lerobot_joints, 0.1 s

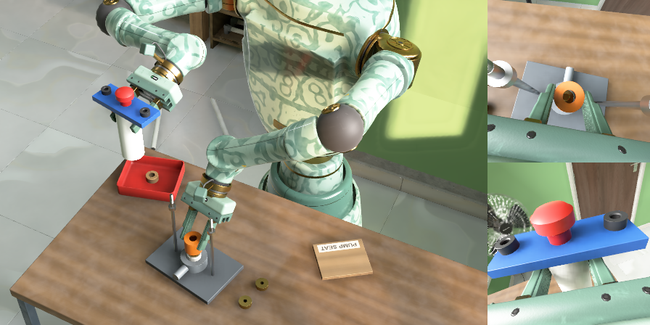R joints 93 31 -77 121 55 -108 -66, 585 -82 354, 95 6 -31, 6 -100 -1, 48. L joints 111 17 -128 101 -142 66 87, 574 92 97, 56 3 -83, 6 -100 1, 40. Torso joints 304. Base. Camera 1299 878 1394, -53 -47 -70, -67 74 1
{"right_j1.pos": 93.4, "right_j2.pos": 31.0, "right_j3.pos": -77.3, "right_j4.pos": 120.9, "right_j5.pos": 54.6, "right_j6.pos": -108.4, "right_j7.pos": -66.2, "right_grip.pos": 44, "left_j1.pos": 111.4, "left_j2.pos": 16.8, "left_j3.pos": -128.1, "left_j4.pos": 100.6, "left_j5.pos": -142.4, "left_j6.pos": 65.7, "left_j7.pos": 87.4, "left_grip.pos": 36, "t1.pos": 303.8, "forward.pos": 0.0, "left.pos": 0.0, "turn_left.pos": 0.0}

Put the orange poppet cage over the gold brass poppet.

{"right_j1.pos": 93.4, "right_j2.pos": 31.0, "right_j3.pos": -77.3, "right_j4.pos": 121.0, "right_j5.pos": 54.7, "right_j6.pos": -108.6, "right_j7.pos": -66.1, "right_grip.pos": 36, "left_j1.pos": 110.6, "left_j2.pos": 16.8, "left_j3.pos": -128.3, "left_j4.pos": 100.4, "left_j5.pos": -143.3, "left_j6.pos": 65.6, "left_j7.pos": 87.9, "left_grip.pos": 33, "t1.pos": 303.9, "forward.pos": 0.0, "left.pos": -0.1, "turn_left.pos": 0.0}
